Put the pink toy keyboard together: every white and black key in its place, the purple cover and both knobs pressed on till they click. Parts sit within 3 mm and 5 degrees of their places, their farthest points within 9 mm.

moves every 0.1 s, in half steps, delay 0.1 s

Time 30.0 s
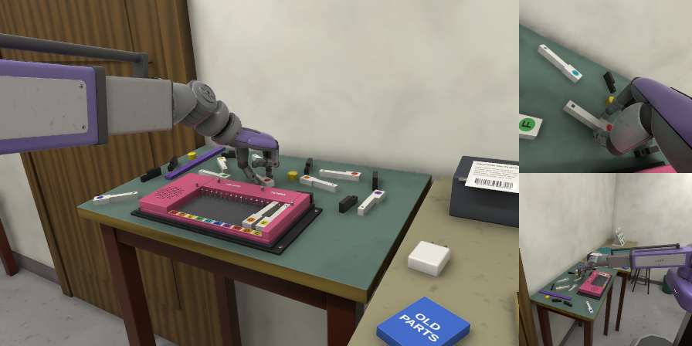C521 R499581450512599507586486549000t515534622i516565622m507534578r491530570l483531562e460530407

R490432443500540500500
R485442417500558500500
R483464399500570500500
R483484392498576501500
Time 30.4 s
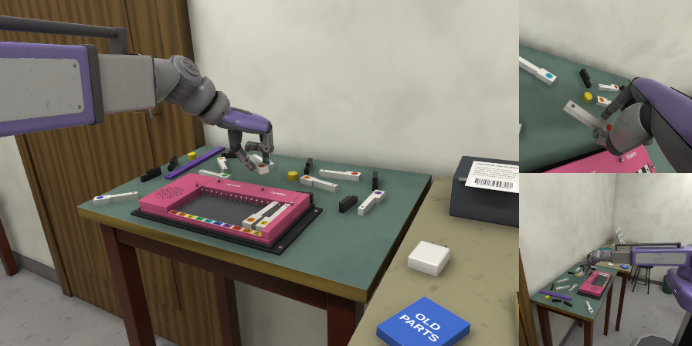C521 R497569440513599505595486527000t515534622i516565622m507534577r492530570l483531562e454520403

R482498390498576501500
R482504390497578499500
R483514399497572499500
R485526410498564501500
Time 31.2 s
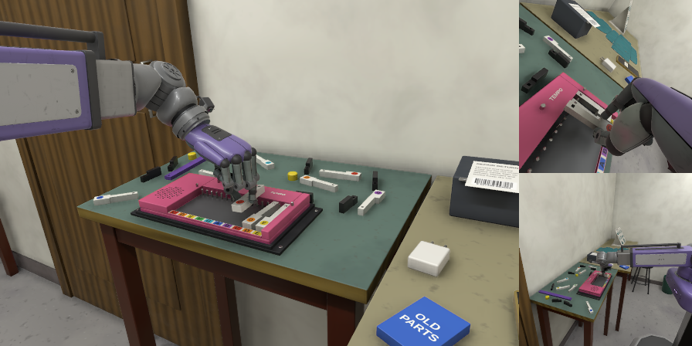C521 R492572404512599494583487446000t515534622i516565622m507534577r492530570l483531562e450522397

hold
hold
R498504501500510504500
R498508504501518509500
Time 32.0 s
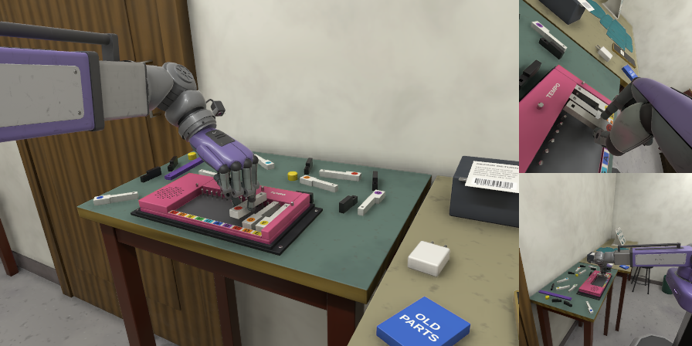C521 R491574404506600492578491438000t515534622i516565622m507534577r492530570l483531562e453523400

R506506494500486500500
R511506491500474500500
R507504493500478500500
hold
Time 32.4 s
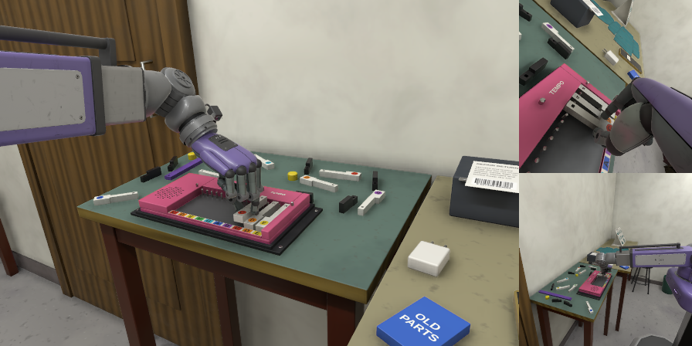C521 R493576404506600493584491447000t515534622i516565622m507534577r492530570l483531562e453524397

hold
hold
Rt500496500i500501500
hold
Rt500496501
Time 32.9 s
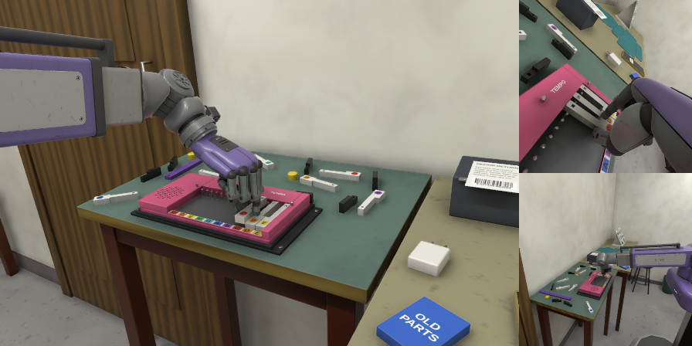C521 R493576404507600493585491449001t515534622i516565622m507534577r492530570l483531562e453524396

Rt500495501i500501500
Rt500496500i501501500
hold
Rt499498499i501501500
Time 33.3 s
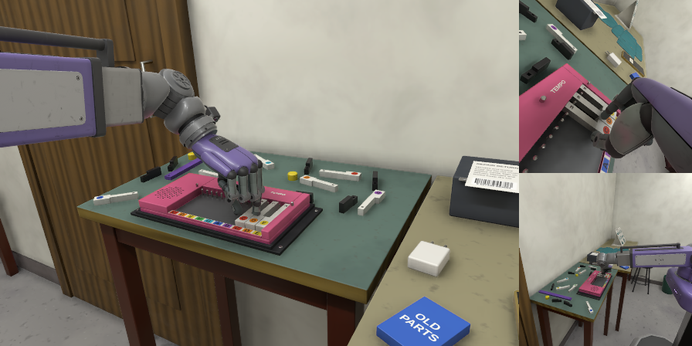C521 R493576404507600493585491449007t515528623i516566622m507534577r492530570l483531562e453524396

Rt499497500i501502500
Rt499497500
Ri500502500
Ri501501500
Ri501500500
hold
R504494500t501502500i497503501m500503509r500501507l499502508
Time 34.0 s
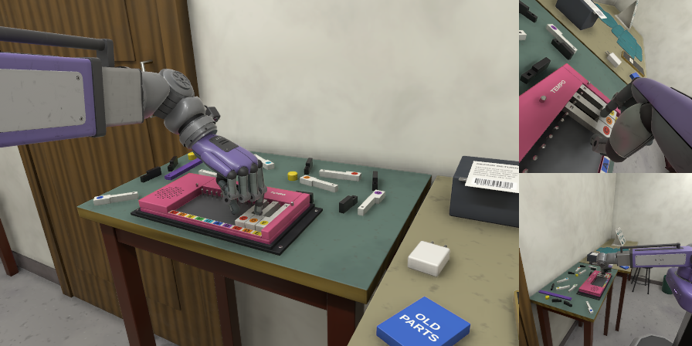C521 R493576404507600493585491449012t514524622i518568622m507534577r492530570l483531562e453524396

R513486501i497502501
R533474507504500502500i497501500r500501506
R562460515506502506500i499498500
R590458526507504507500
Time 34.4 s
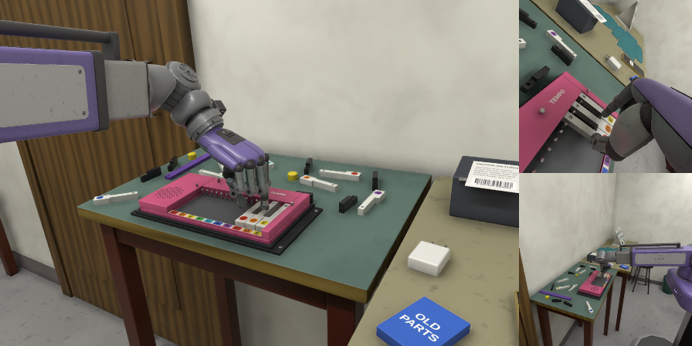C521 R497573405506600494585492448012t515526622i515570623m507536586r492531578l481533570e455522396

R610472532508504509500
R619488534509502511500
R623496533509502511500
R623504533508504509500
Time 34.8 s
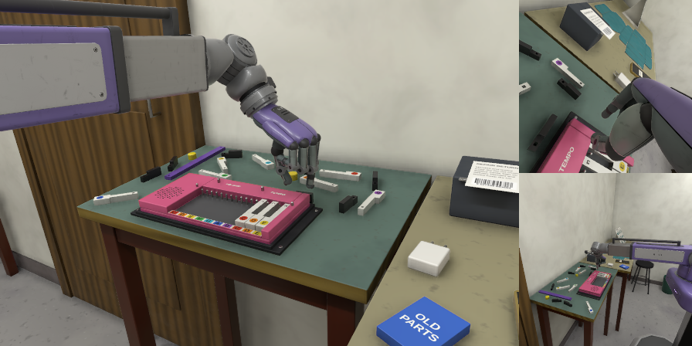C521 R519568412498600499584502446012t515526622i515569623m507536586r492531578l481533570e477515402

R621516534508504509500
R615528531510504508500
R604538529510502508500
R579536521508502505500
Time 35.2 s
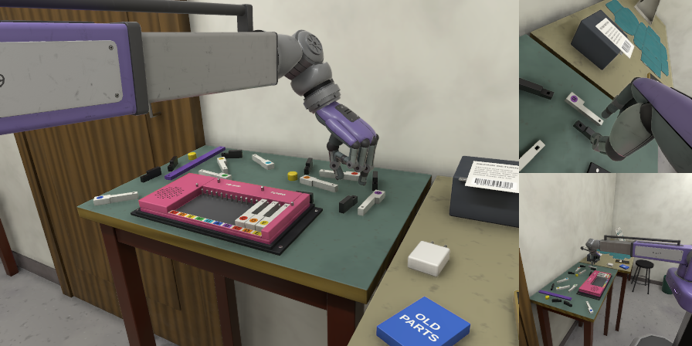C521 R543572419491599505582511444012t515526622i515569623m507536586r492531578l481533570e503516409

R548524512504502502500
R519512504503500501500
R504504500
hold
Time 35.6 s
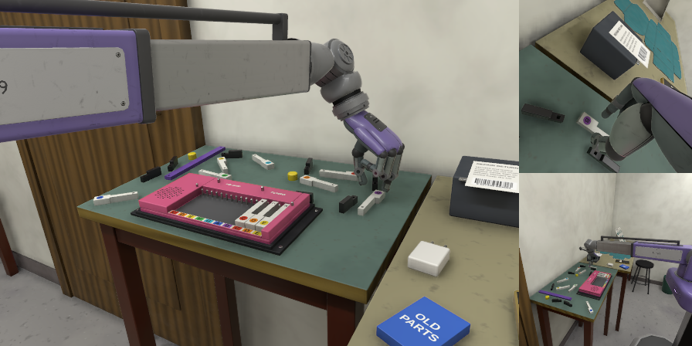C521 R552577422488599508582514444012t515526622i515569623m507536586r492531578l481533570e515520412

hold
R499512498
R499526498
R499530498
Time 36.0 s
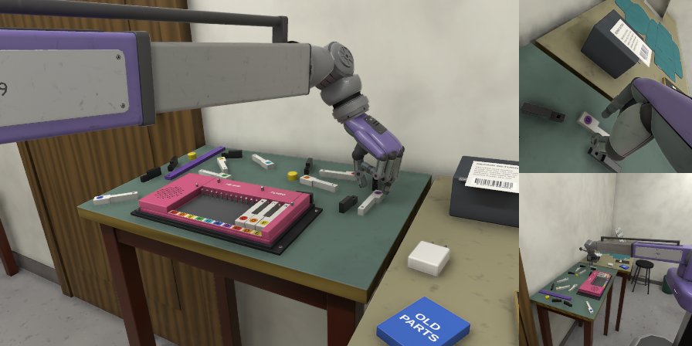C521 R552578422488599508582514444012t515526622i515569623m507536586r492531578l481533570e515521412

R499522498
R499512498
hold
hold
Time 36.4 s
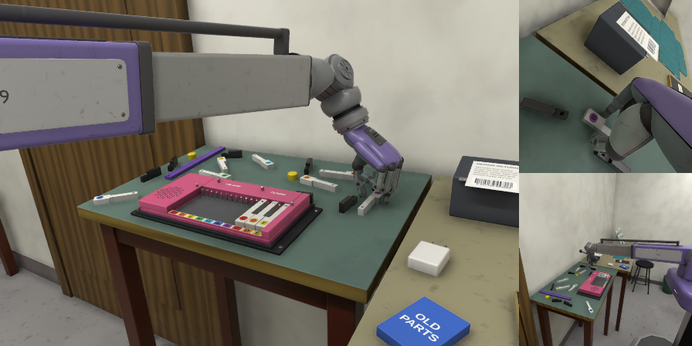C521 R552583422488599508582514444012t515526622i515569623m507536586r492531578l481533570e515526412

hold
Rt500504500i500495500l501500501
Rt500505500i501494499
Rt500505500i501494499
Rt500505500
Rt500505500i500501500
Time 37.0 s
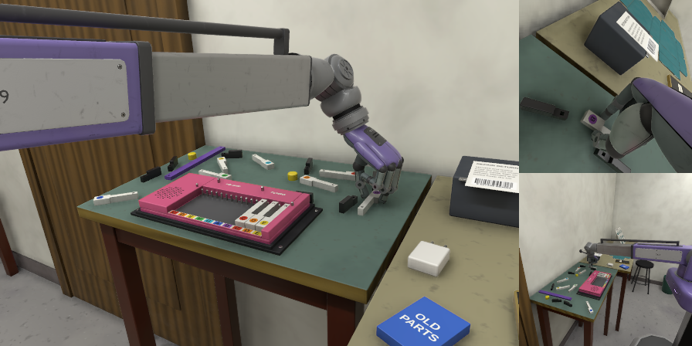C521 R552583422488599508582514444005t515530622i516563622m507536586r492531578l482533570e515526412

Rt500504498r500500499l500500499
Ri500499500m500498496r500499496l501499497
Rt500503499i500497500l501499496
Rm500498496r500499496
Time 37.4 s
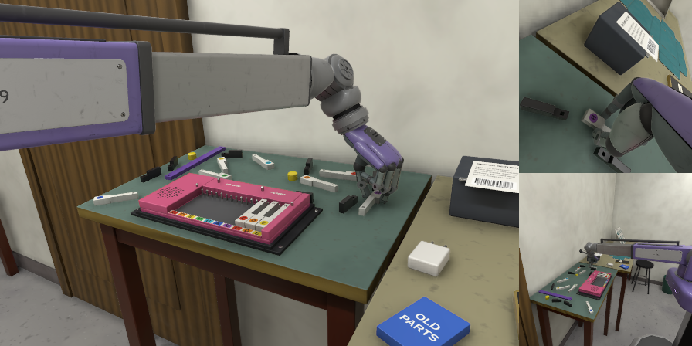C521 R552583422488599508582514444003t515533621i516565622m507536586r492531577l482532569e515526412

Rm500498496r500499496l501499496
Rt500504499i500495499m500499496r500499496
Rt501505499i501494499r500499496
Rm500500497r500500497l501500499
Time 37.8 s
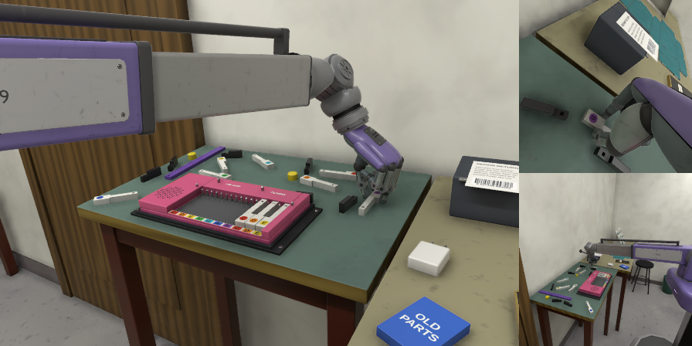C521 R552583422488599508582514444001t515533622i515564622m507534580r492530573l483531564e515525412

Ri501495499
R499490498r500500498
R499476498
R493452497500490500500
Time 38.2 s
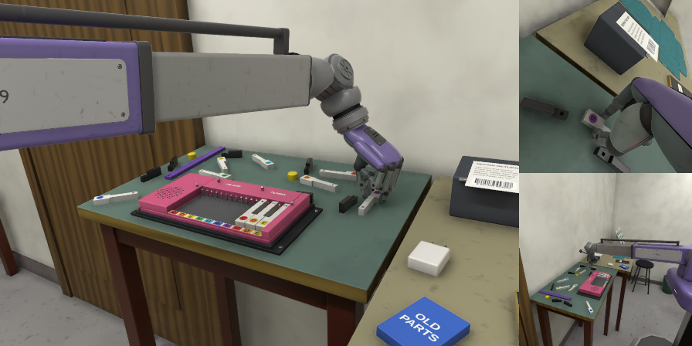C521 R552582422488599508582514444001t515533622i516563622m507534577r492529571l483531563e515525412

R484434494500478500500
R469430492500458500500
R455440488500440500500
R449462487500428500500
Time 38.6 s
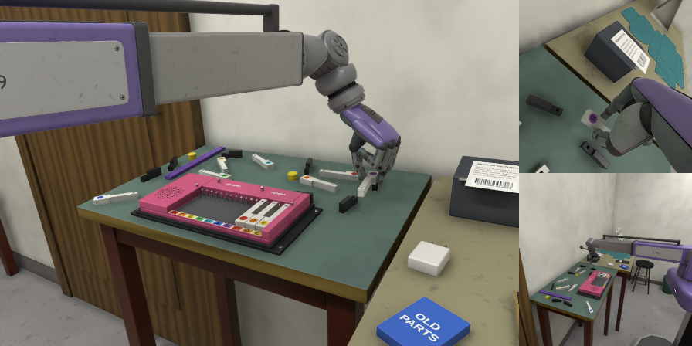C521 R549571421487599506589514457001t515533622i516563622m507534577r492529571l483531563e511515408

R445484485500422500500
R445496485502422499500
R444498486502422499500
R445498488501422502500
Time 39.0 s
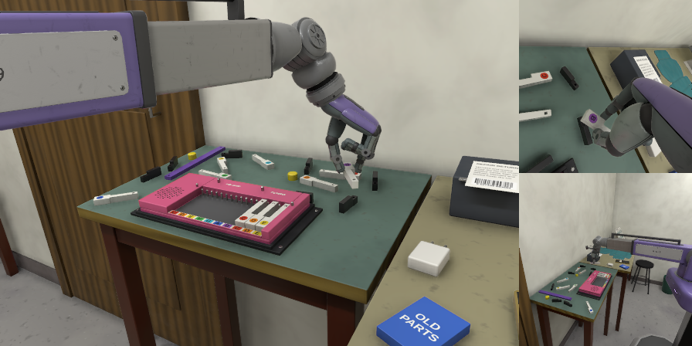C521 R538566418486599499599514508001t515533622i516563622m507534577r492529571l483531563e500511395

R445500488501420502500
R444500486501422502500
R443500484500420500500
R444498486501420502500
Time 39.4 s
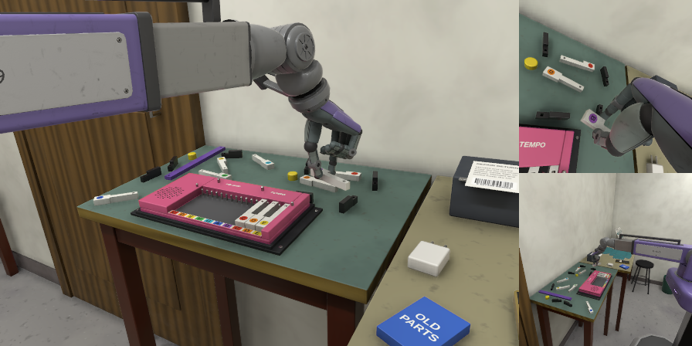C521 R527566415489599492580514559001t515533622i516563622m507534577r492529571l483531563e494511383

R445498488501422502500
R444500486501422502500
R441500485499420503500
R441500485499420503500
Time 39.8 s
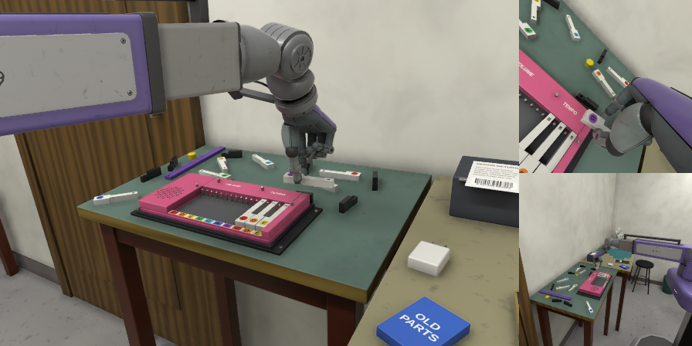C521 R516566413496599487537513592001t515533622i516563622m507534577r492529571l483531563e492511375

R444500486499420503500
R444500486499420503500
R443500484499420503500
R443502484499420503500
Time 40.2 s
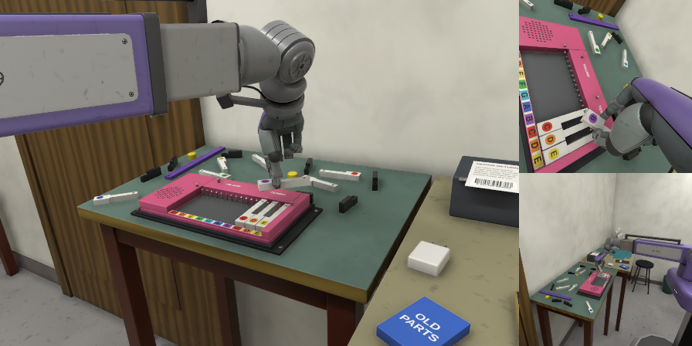C521 R504566410503599487483514598001t515533622i516563622m507534577r492529571l483531563e492511374

R444506486498422504500
R448516486497426502500
R454528487498434501500
R467528490499454503500
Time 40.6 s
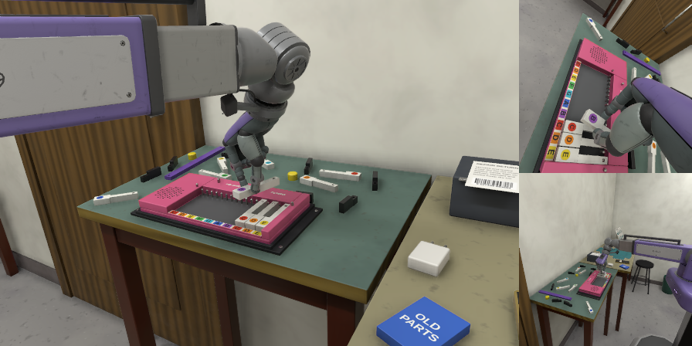C521 R493568407510599490435514574001t515533622i516563622m507534577r492529571l483531563e491512377

R481520493498474504500
R492510498
hold
R500500500500500500500
